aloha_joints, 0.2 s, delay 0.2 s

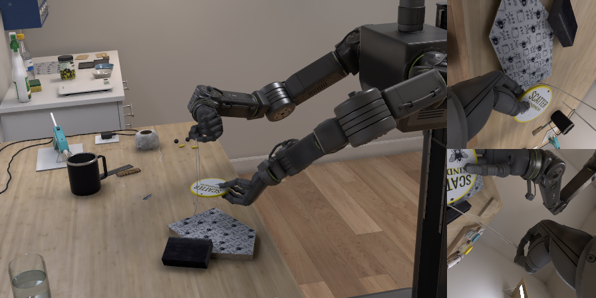R joints 55 13 -43 72 -69 51 32, 626 84 239, 69 71 -11, -72 70 0, 0, tips 15 34 90, 16 43 91, 5 37 55, -8 35 49, -18 34 44. L joints 93 36 -127 113 8 -42 -92, 564 64 90, 81 -59 -2, -9 -15 98, 0, tips 13 -32 104, 17 -45 105, 3 -43 104, -10 -41 102, -24 -41 92. Torso joints 656. Camera 794 1388 728, -16 -92 -37, -98 19 -5
[1.626, 0.631, -2.220, 1.973, 0.134, -0.730, -1.606, 0.00, 0.013, -0.032, 0.104, 0.017, -0.045, 0.105, 0.003, -0.043, 0.104, -0.010, -0.041, 0.102, -0.024, -0.041, 0.092, 0.965, 0.225, -0.751, 1.253, -1.199, 0.898, 0.557, 0.00, 0.015, 0.034, 0.090, 0.016, 0.043, 0.091, 0.005, 0.037, 0.055, -0.008, 0.035, 0.049, -0.018, 0.034, 0.044, 0.656]

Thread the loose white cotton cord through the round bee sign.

[1.626, 0.631, -2.220, 1.973, 0.133, -0.731, -1.605, 0.00, 0.011, -0.046, 0.099, 0.017, -0.038, 0.102, 0.004, -0.039, 0.102, -0.010, -0.040, 0.101, -0.023, -0.041, 0.092, 0.965, 0.225, -0.751, 1.254, -1.199, 0.898, 0.557, 0.00, 0.015, 0.037, 0.088, 0.017, 0.040, 0.089, 0.005, 0.037, 0.055, -0.008, 0.035, 0.049, -0.018, 0.035, 0.044, 0.656]
